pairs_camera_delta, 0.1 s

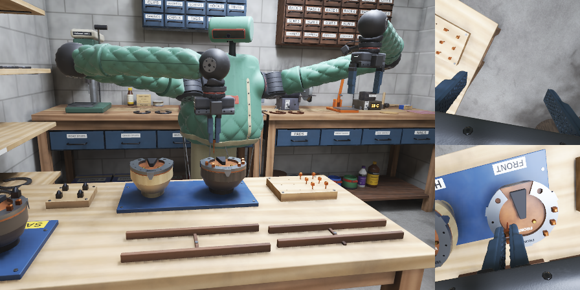R -10 -19 909, -1 97 26, 99 -4 16, 8. L 494 -185 1047, -2 97 24, 90 -8 42, 110. Base. Camera 1198, 2 -97 -24

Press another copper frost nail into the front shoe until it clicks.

R: position x=-25 y=+10 z=-7 rotation rx=+0.2 ry=-0.1 rz=+0.3 grip=-8 | L: position x=+0 y=+0 z=+0 | base forward=+0 left=+0 turn_left=+0.0
